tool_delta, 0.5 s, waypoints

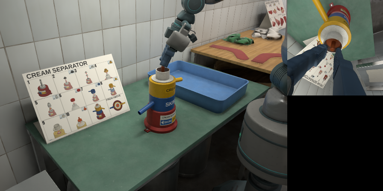R 84 333 897, -37 93 -1, -1 -1 -100, 21. Base. Camera 637, 0 47 88, 100 0 0

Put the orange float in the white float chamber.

R561501418498500500539 B500499500
